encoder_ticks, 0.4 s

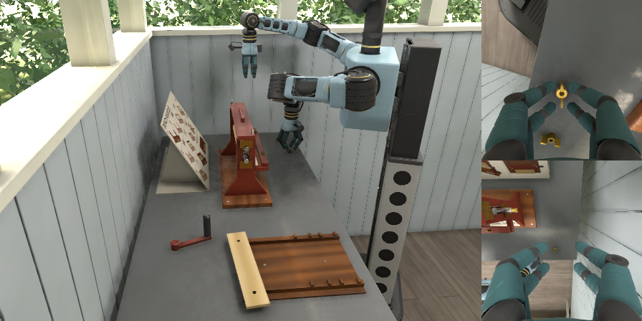R joints 111 41 -96 76 -77 101 -76, 543 -243 320, 0 0 -100, 38 -92 0, 38, tips 19 -28 131, 19 27 131, -19 27 131, -19 -27 131. L joints 84 -19 -114 74 -89 68 135, 331 -160 29, 0 0 -100, 75 66 0, 17, tips 19 16 131, 19 -17 131, -19 -17 131, -19 16 131. Torso joints 673. Base. Camera 79 1365 705, 27 -86 -44, -95 -30 0
3308,2511,955,2917,1175,3195,1179,38,19,-28,131,19,27,131,-19,27,131,-19,-27,131,3009,1835,756,2892,1030,2818,3589,17,19,16,131,19,-17,131,-19,-17,131,-19,16,131,673,0,0,2048

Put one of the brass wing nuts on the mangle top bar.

3309,2511,956,2916,1176,3196,1179,39,19,-28,131,19,27,131,-19,27,131,-19,-27,131,2996,1834,747,2886,1021,2806,3589,2,19,9,131,19,-9,131,-19,-8,131,-19,8,131,672,0,0,2048
